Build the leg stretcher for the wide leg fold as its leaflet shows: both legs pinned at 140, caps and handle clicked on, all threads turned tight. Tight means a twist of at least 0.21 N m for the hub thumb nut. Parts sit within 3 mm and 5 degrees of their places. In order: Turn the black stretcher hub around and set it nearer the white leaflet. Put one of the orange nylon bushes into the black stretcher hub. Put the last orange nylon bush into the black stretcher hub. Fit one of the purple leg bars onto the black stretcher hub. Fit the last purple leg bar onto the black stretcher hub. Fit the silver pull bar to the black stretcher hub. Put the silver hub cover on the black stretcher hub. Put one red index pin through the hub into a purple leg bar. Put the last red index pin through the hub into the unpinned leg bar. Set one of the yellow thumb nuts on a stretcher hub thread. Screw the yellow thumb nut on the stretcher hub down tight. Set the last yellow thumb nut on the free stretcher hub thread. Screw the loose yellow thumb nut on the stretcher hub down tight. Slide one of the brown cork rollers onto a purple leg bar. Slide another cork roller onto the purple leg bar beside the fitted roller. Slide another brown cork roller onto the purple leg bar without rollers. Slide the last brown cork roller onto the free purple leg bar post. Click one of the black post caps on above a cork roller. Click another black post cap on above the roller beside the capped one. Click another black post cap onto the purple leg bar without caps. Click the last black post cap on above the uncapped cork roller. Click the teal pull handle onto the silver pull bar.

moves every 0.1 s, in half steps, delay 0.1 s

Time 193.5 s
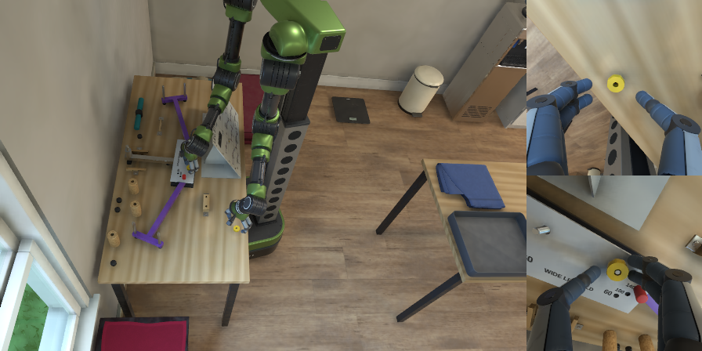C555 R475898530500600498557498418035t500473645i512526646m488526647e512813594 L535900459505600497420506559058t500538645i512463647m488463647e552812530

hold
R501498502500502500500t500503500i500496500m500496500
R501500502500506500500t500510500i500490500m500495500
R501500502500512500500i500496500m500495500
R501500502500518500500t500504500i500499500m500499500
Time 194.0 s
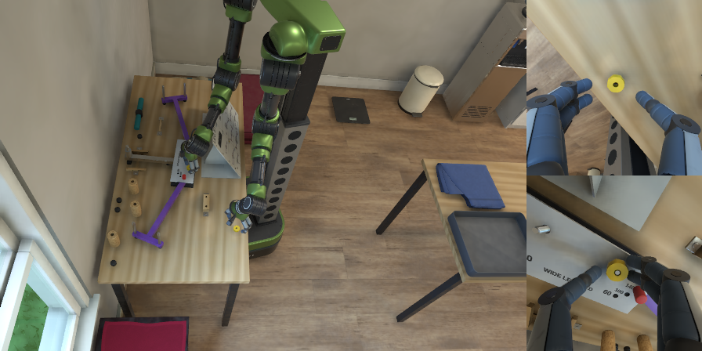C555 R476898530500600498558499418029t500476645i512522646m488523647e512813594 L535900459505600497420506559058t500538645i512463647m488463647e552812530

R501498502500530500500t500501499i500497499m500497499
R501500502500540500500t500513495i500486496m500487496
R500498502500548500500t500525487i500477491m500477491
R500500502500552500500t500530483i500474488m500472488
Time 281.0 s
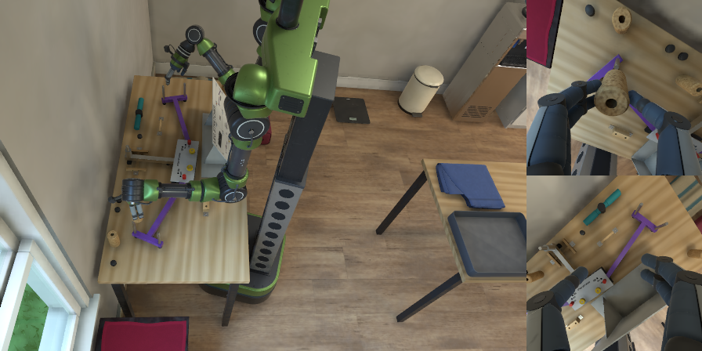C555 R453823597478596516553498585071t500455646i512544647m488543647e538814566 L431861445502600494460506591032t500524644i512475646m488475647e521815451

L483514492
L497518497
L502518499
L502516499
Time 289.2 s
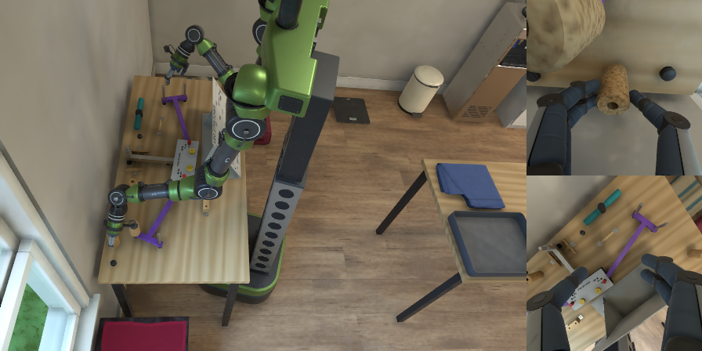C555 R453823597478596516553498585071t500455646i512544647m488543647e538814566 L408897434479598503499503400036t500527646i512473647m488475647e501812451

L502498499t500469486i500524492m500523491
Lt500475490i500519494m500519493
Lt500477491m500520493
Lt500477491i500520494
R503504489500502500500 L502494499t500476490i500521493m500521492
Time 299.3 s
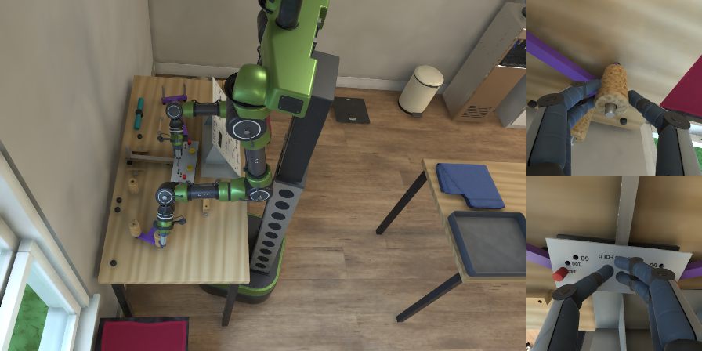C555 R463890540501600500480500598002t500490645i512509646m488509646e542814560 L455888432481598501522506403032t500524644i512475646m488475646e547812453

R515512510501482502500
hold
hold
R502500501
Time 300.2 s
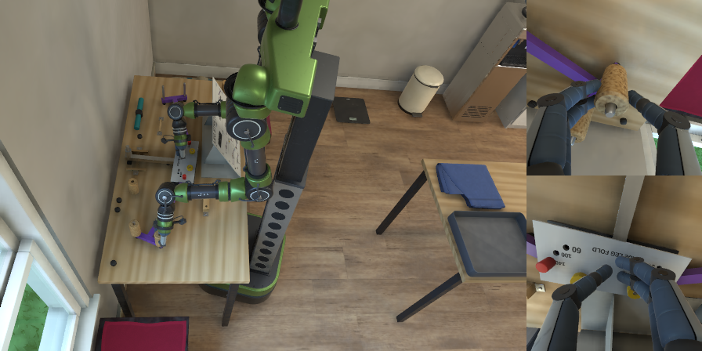C555 R465893542500600500470500595004t500489645i512510646m488510647e543815560 L455888432481598501522506403032t500524644i512475646m488475646e547812453

R502528501
R502522501
R502516501
hold
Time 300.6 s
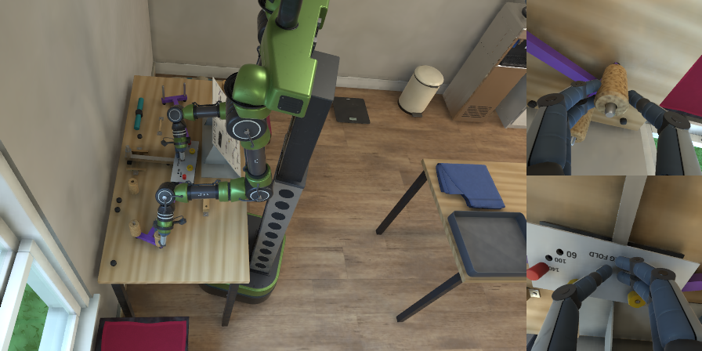C555 R464897542500600500470500595004t500489645i512510646m488510647e541814560 L455888432481598501522506403032t500524644i512475646m488475646e547812453

hold
R502500499
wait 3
Lt500471489m500529487
R504498499
hold
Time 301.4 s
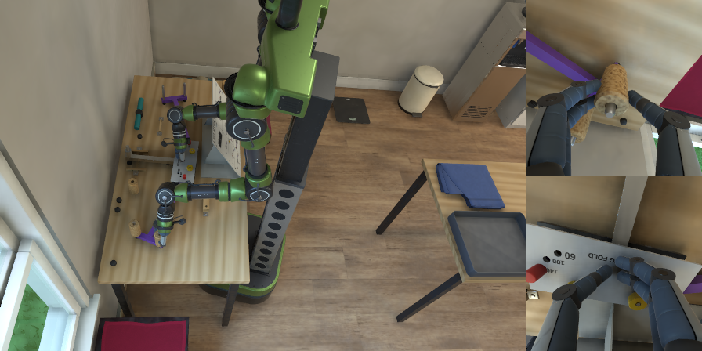C555 R464898542500600500470500595004t500489645i512510646m488510647e541814560 L455888432481598501522506403032t500524644i512475646m488475646e547812453

hold
hold
hold
R502502499
R502508499
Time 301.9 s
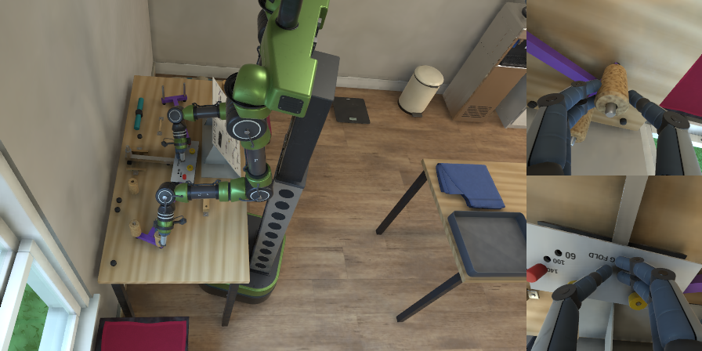C555 R465898542500600500470500595004t500489645i512510646m488510647e541814560 L456888433481598501522506403032t500524645i512475646m488475646e547812453

R502514499
R502518499
R502522499
R502526499t500499501
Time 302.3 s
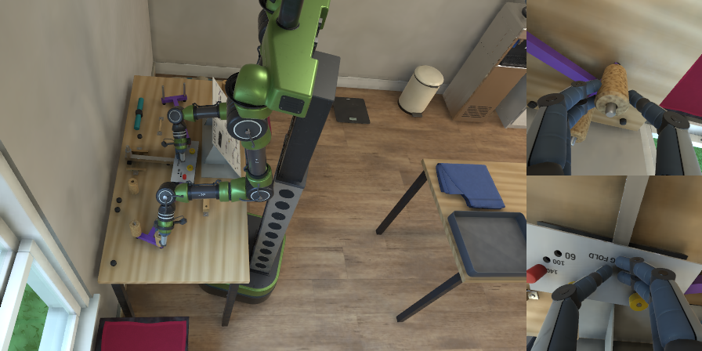C555 R465899542500600500470500595004t500489645i512510646m488511646e541814560 L456887432481598501522506403032t500524645i512475646m488475646e547812453

R502528499
R502530499t500503499i500497499m500497499
Rt500507497i500494498m500493498
Rt500512495i500490497m500490497
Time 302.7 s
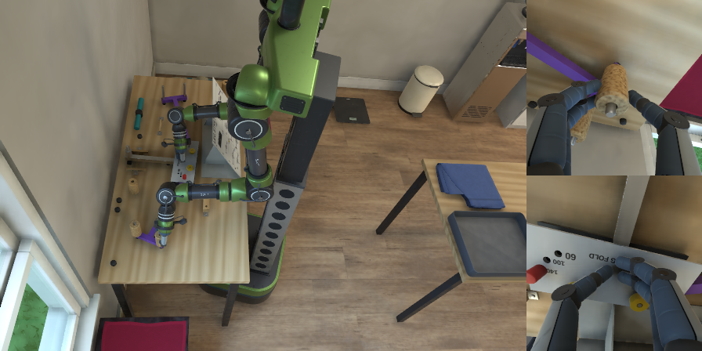C555 R465899541500600500470500595002t500491644i512509645m488510645e540814560 L456888432481598501522506403032t500524645i512475646m488475646e546812453

Rt500514494i500489496m500489496
R504524501
Rt500507497i500494499m500494499
Rt500505498i500496499m500496499
Rt500503499i500497500m500497500
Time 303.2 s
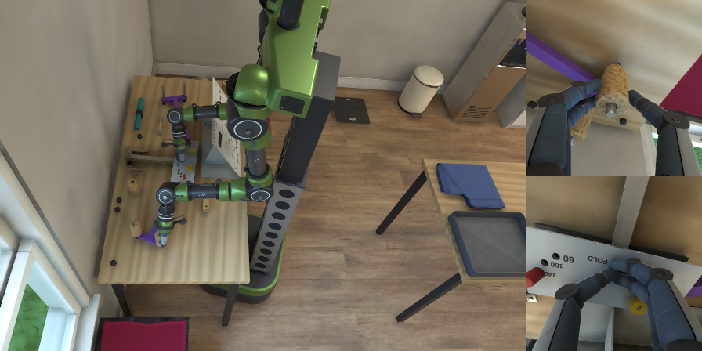C555 R464900542499600500470500595000t500498640i512504642m488504642e540814560 L456888432481598501522506403032t500524645i512475646m488475646e546812453

R506526500m500498500 L504500499
R506528500t500502500i500498501m500498501 L506500498500498500500
R506530500
Rt500504499i500497500m500497500
L506500498
hold
Ri500496500m500496500
Rt500505499
Rt500505498
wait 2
L504500499
L502500499
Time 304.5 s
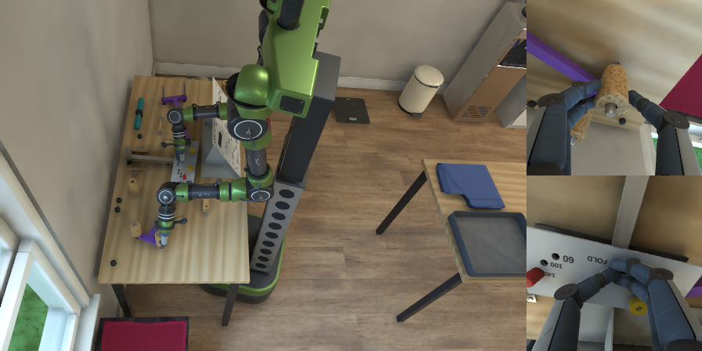C555 R464900542499600500470500595000t500497640i512503642m488504642e540814560 L456887432480598501523506403032t500524645i512475646m488475646e547812453

Rt500507498i500495500m500495500 L500500500499502498500
L498500501
R506530498 L498500501
L498500501
Rt500505498i500496499m500496499 L498500501
hold
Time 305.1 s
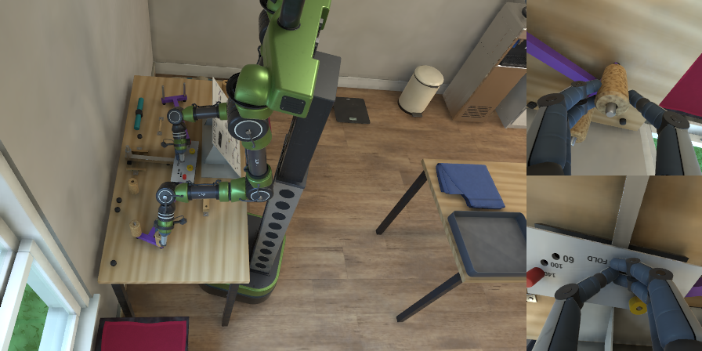C555 R464900542499600500470500595000t500498640i512503642m488504642e540814560 L456887432481598501522505403032t500524645i512475646m488476646e546812453

Rt500504499i500497500m500497500
Rt500505499i500496500m500496500
Rt500507497i500494499m500494499
hold
R506526500
R506518500
R506510500t500507497
R506500498i500494499
R506494498t500507497
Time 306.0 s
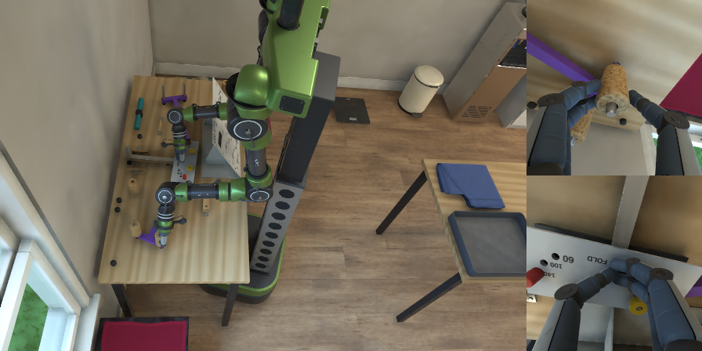C555 R464900542499600500470500595000t500498640i512503642m488504642e540814560 L456888432481598501522505403032t500524645i512476646m488476646e546812453

R506488498t500506498i500495499m500495499
R504488499t500491505i500507504m500507504
hold
hold
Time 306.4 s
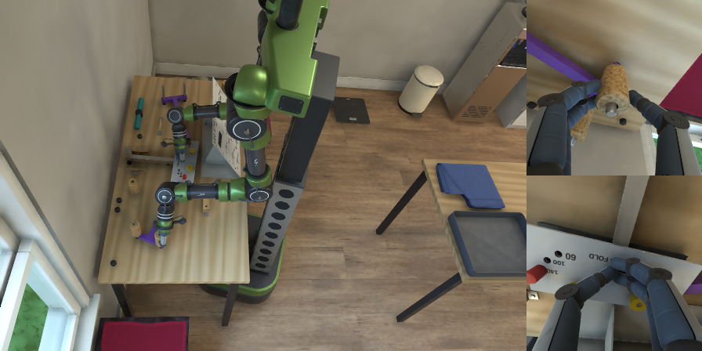C555 R464898542500600500470500595000t500494643i512506645m488506645e541815560 L456888432481598501522505403032t500525645i512476646m488476646e546812453

R502498501
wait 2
R502492499t500494500i500506500m500506500 L502498499t500480493i500518494m500519493
R501482498500502500500t500486500i500515500m500514500 L502496499t500495499i500504499m500505499
R499466498500504500500t500478500i500522500m500522500 Lt500501500i500499500m500499500
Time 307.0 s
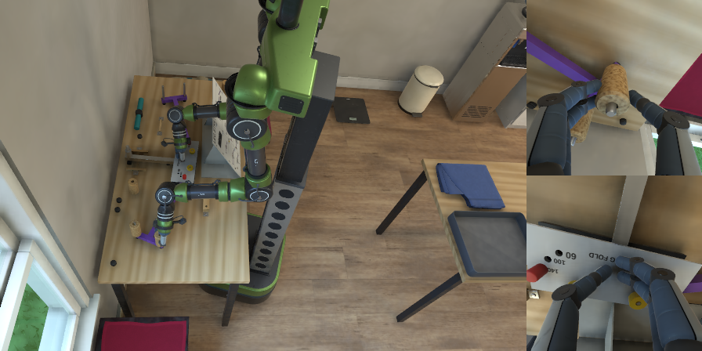C555 R465898542500600500470500595007t500488645i512511647m488511647e541814560 L456887432481598501522505403032t500525645i512476646m488476646e546812453

R496452493499508498500t500474500i500526500m500526500 L502494499t500502500i500498500m500498500
R475446478501526498500t500479500i500522500m500522500 L502490499t500503500i500497500m500497500
R452450458502544493500 L502480499t500505500i500495500m500495500
R426458438504562491500 L502464499t500509500i500491500m500492500
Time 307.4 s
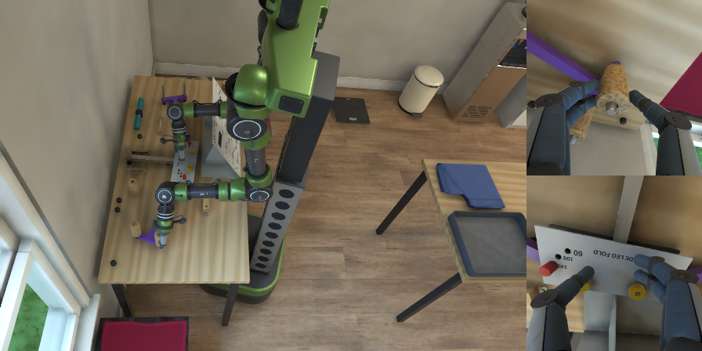C555 R464892541501600500475500597059t500461646i512537647m488537647e542814560 L455887432481598501522505403038t500528645i512473646m488473646e546812453

R409466422501572489500 L499446498500504500500t500507500i500494500
R398470413501576489500t500499500 L485432492500514500500
R395474410499576490500 L466428483500528500500
R394478408497576488500 L430450468500546500500
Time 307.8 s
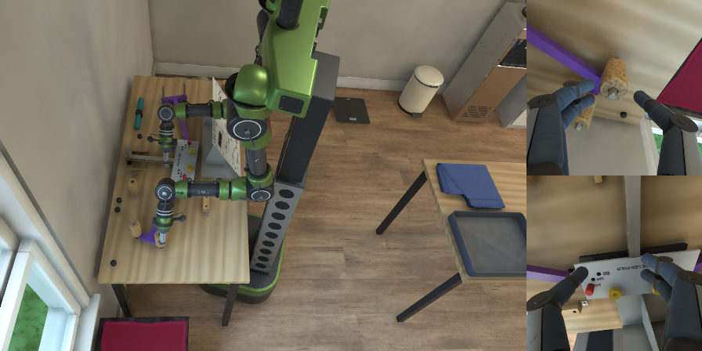C555 R451886530507600501510498599071t500456646i512544647m488544647e533813558 L455880432481598501520505402053t500535645i512466646m488466646e547812453

R394482408495578489500 L401480452500560500500
R392486408495578489500 L379514441500570500500
R393488410495578491500 L376538440498574501500
R406494419494574493500 L395556447499570502500
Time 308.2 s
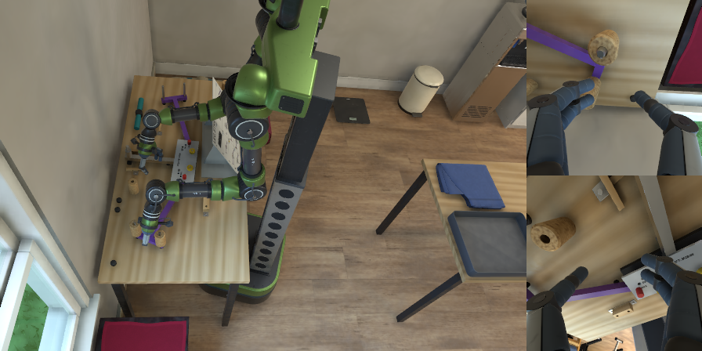C555 R434883515513599496550497587071t500455646i512544647m488544647e517809553 L442874426483598507492506401053t500536645i512466646m488465646e538814454

R419502430494566493500 L420568461499564502500
R443510448494556495500 L451568475499552502500
R460512464495544497500 L473560487499540502500
R477512479496532499500 L490544495499526502500
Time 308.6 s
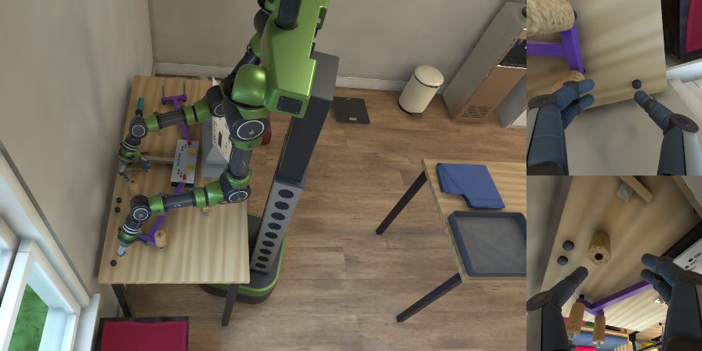C555 R419883503515598488578496562071t500455646i512544647m488544647e504803546 L427884419487598513457506410053t500536645i512466646m488465646e524815452

R487510489496520501500 L498530501499516502500
L500516500
R498502499 L501508502500504500500
R500500500500502500500
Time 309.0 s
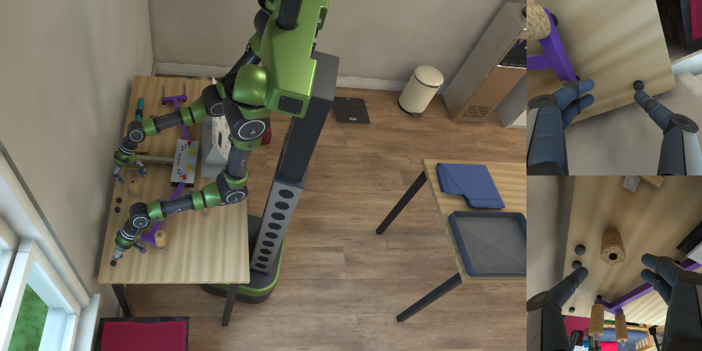C555 R416885500513598484586497550071t500455646i512544647m488544647e501801544 L425890418487598513446505416053t500536645i512466646m488465646e522815451

hold
hold
hold
hold
hold
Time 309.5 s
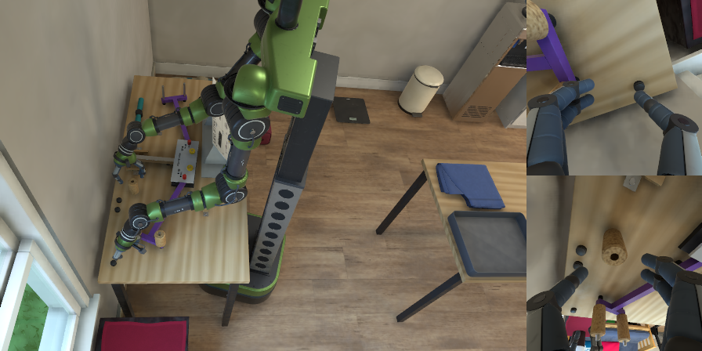C555 R416885500513598484587497550071t500455646i512544647m488544647e501801544 L425891418488598514445505416053t500536645i512466646m488465646e521815451

R503498503 L503496503
hold
R503498503
L502498501
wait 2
R503516503t500505500i500495500m500495500
R502534506
R502550506t500505500i500495500m500495500
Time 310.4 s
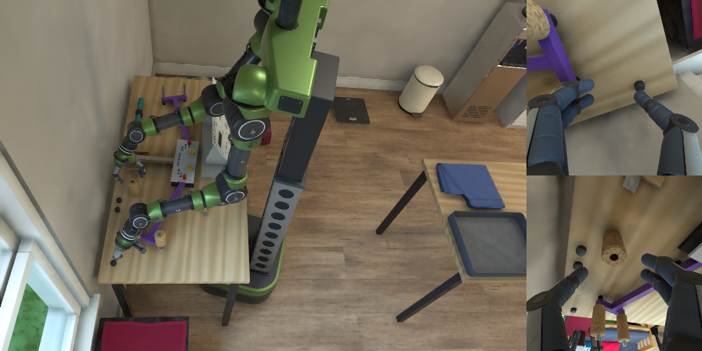C555 R416885500513598484587497550070t500456646i512543647m488543647e501801544 L425891418488598514445505416053t500536645i512466646m488465646e522815451

R501556504t500505500i500495500m500495500
R502550501t500505500i500495500m500495500
R502536501t500505500i500495500m500495500
R502520501t500505500i500495500m500495500
